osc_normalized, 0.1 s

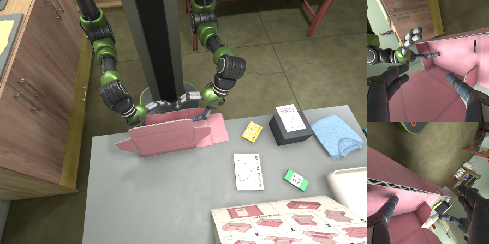R 424 -10 58, -12 74 -66, -73 39 56, 119, tips 0 -68 146, 12 68 146, -12 68 147. L 449 93 131, 14 -87 -47, 37 48 -80, 74, tips 0 46 145, 12 -45 146, -12 -45 147. Base. Camera 843 67 819, -46 1 -89, 12 99 -5

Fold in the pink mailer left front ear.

[0.000, 0.000, 0.000, 0.000, 0.000, 0.000, -1.00, 0.000, 0.000, 0.000, 0.000, 0.000, 0.000, 0.000, 0.000, 0.000, -0.028, 0.046, 0.009, -0.039, 0.099, 0.011, -0.18, 0.000, 0.000, 0.000, 0.000, 0.000, 0.000, 0.000, 0.000, 0.000, 0.000, 0.000, 0.000]
